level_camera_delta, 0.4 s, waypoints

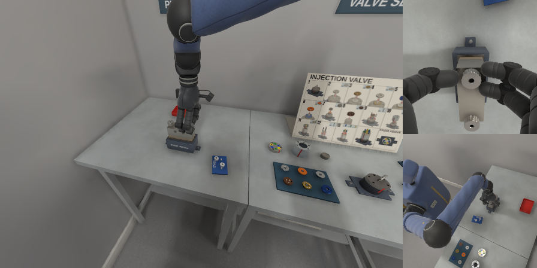R -43 359 469, -1 100 0, -33 0 -94, 26, tips 0 -25 158, 15 23 160, -15 23 161. Base. Head 3 40. Camera 478, 0 65 76, 100 0 0

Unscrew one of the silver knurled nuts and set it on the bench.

R500500498500587500500t500500500i500500500m500500500 B500500500 E501500
